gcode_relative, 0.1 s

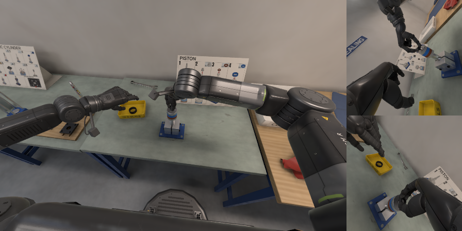R 470 57 210, 0 0 -100, 90 44 0, 10, tips 15 33 124, 24 57 126, 6 61 125, -10 43 56, -22 42 51. L 460 246 221, 59 -15 -79, -40 80 -45, 43, tips 15 -7 124, 15 -86 125, 6 -43 74, -10 -41 66, -22 -39 60. Base. Head 6 50. Camera 75 9 640, 62 6 -78, 10 -100 0

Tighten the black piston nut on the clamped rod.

T1 G91 G1 X0.7 Y0.8 Z-1.0 A-0.1 B0.1 C-6.3 S0.0
T2 G91 G1 X0.0 Y0.0 Z0.0 A0.0 B0.0 C0.0 S42.5
